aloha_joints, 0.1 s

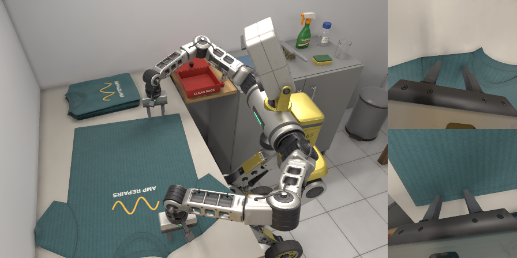R joints 119 49 -124 89 -71 80 -58, 485 -296 813, 0 0 -100, 100 2 0, 52. L joints 118 52 -122 87 107 -82 -60, 488 328 812, 0 0 -100, 100 2 0, 52. Torso joints 220. Base. Camera 540 829 1748, -15 -72 -68, -98 21 -1
[2.057, 0.913, -2.133, 1.512, 1.876, -1.430, -1.055, 0.47, 2.083, 0.853, -2.163, 1.561, -1.233, 1.395, -1.011, 0.47, 0.220, 0.000, 0.000, 0.000]

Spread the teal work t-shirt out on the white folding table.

[2.070, 0.906, -2.163, 1.514, 1.888, -1.411, -1.084, 0.44, 2.079, 0.854, -2.166, 1.563, -1.236, 1.388, -0.993, 0.45, 0.219, 0.000, 0.000, 0.000]
